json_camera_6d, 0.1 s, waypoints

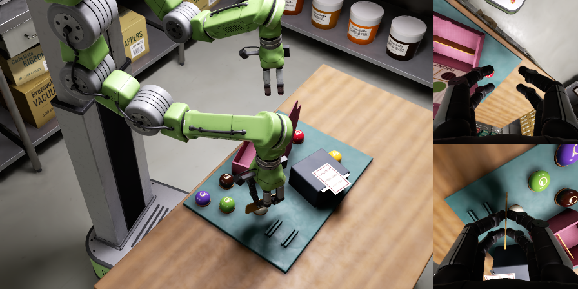R 123 141 1255, 1 68 73, -46 -64 61, 0, tips 18 -5 146, 18 8 146, -18 6 146, -18 -7 146. L 170 -177 1442, 14 67 72, 5 -74 67, 42, tips 18 29 147, 18 -29 147, -18 -29 147, -18 29 147. Base. Camera 1972, 0 -68 -73
{"right": {"position": [0.123, 0.141, 1.255], "rotation": [-0.886, 0.347, -0.308, -0.464, -0.642, 0.610], "gripper": 0.000, "thumb": [0.018, -0.005, 0.146], "index": [0.018, 0.008, 0.146], "middle": [-0.018, 0.006, 0.146], "ring": [-0.018, -0.007, 0.146]}, "left": {"position": [0.170, -0.177, 1.442], "rotation": [-0.988, 0.058, 0.140, 0.052, -0.736, 0.675], "gripper": 0.042, "thumb": [0.018, 0.029, 0.147], "index": [0.018, -0.029, 0.147], "middle": [-0.018, -0.029, 0.147], "ring": [-0.018, 0.029, 0.147]}, "base": [0.000, 0.000, 0.000]}

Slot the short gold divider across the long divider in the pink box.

{"right": {"position": [0.074, 0.093, 1.280], "rotation": [-0.986, 0.124, -0.109, -0.165, -0.724, 0.670], "gripper": 0.000, "thumb": [0.018, 0.004, 0.141], "index": [0.018, -0.007, 0.139], "middle": [-0.018, -0.010, 0.138], "ring": [-0.018, 0.008, 0.139]}, "left": {"position": [0.169, -0.177, 1.442], "rotation": [-0.988, 0.059, 0.141, 0.052, -0.736, 0.675], "gripper": 0.043, "thumb": [0.018, 0.029, 0.147], "index": [0.018, -0.029, 0.147], "middle": [-0.018, -0.029, 0.147], "ring": [-0.018, 0.029, 0.147]}, "base": [0.000, 0.000, 0.000]}
